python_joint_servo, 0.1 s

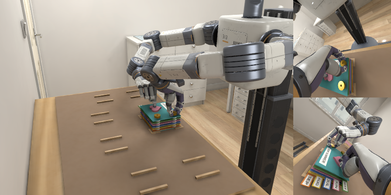R joints 73 51 -91 107 140 -33 -74, 461 -35 76, 0 51 -86, 0 86 51, 0, tips 21 44 81, 17 50 125, 6 43 75, -10 40 66, -22 39 60. L joints 97 28 -107 98 132 -75 -95, 411 52 74, 1 0 -100, 89 45 1, 17, tips 16 -31 124, 24 -63 125, 6 -64 125, -10 -43 56, -22 -42 51. Torso joints 667. Base. Camera 815 876 518, -31 -87 -39, -94 34 -2
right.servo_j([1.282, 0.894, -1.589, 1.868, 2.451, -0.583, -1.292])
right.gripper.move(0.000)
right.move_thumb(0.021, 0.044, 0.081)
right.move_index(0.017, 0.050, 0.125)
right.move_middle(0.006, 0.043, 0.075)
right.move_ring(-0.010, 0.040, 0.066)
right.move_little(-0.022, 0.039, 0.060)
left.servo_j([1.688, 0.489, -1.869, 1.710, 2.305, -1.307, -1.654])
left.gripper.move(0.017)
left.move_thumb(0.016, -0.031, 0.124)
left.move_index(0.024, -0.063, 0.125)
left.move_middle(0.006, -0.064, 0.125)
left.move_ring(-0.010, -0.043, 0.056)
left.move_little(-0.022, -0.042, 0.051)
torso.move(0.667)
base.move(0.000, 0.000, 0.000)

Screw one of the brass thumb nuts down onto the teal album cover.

right.servo_j([1.272, 0.890, -1.591, 1.862, 2.450, -0.581, -1.300])
right.move_index(0.015, 0.056, 0.127)
left.servo_j([1.659, 0.339, -1.843, 1.605, 2.251, -1.585, -2.007])
left.gripper.move(0.002)
left.move_thumb(0.015, -0.044, 0.120)
left.move_index(0.023, -0.059, 0.124)
left.move_middle(0.006, -0.058, 0.123)
left.move_ring(-0.010, -0.043, 0.055)
left.move_little(-0.021, -0.041, 0.051)
torso.move(0.670)
